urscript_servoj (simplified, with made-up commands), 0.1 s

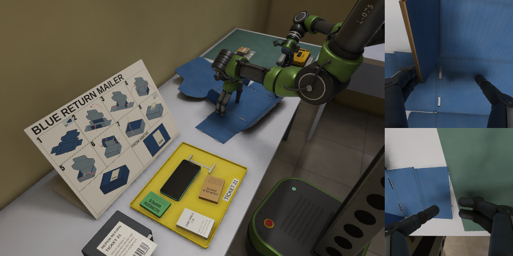R joints 26 5 78 47 -106 67, 444 -283 45, 0 21 -98, 1 -98 -21, 32, tips 0 -25 130, 12 23 130, -12 24 130. L joints -8 5 77 40 -78 91, 479 92 18, 1 1 -100, 0 -100 -1, 101, tips 0 59 145, 12 -59 146, -12 -59 146. Torso joints 707. Base. Camera 13 850 667, 50 -56 -66, -74 -67 1
right: servoj([0.4507, 0.0905, 1.3533, 0.8232, -1.8435, 1.1757])
right: rq_move(191)
right: set_thumb([0.000, -0.025, 0.130])
right: set_index([0.012, 0.023, 0.130])
right: set_middle([-0.012, 0.024, 0.130])
left: servoj([-0.1471, 0.0849, 1.3372, 0.7025, -1.3583, 1.5860])
left: rq_move(51)
left: set_thumb([0.000, 0.059, 0.145])
left: set_index([0.012, -0.059, 0.146])
left: set_middle([-0.012, -0.059, 0.146])
set_torso([0.707])
set_base([0.000, 0.000, 0.0000])

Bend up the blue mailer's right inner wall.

right: servoj([0.4420, 0.1016, 1.2968, 0.8167, -1.8071, 1.1481])
right: set_index([0.012, 0.024, 0.131])
right: set_middle([-0.012, 0.024, 0.131])
left: servoj([-0.1461, 0.0877, 1.3364, 0.7018, -1.3608, 1.5870])
left: rq_move(57)
left: set_thumb([0.000, 0.058, 0.146])
left: set_index([0.012, -0.057, 0.146])
left: set_middle([-0.012, -0.057, 0.147])
set_torso([0.706])
set_base([0.000, 0.000, 0.0001])
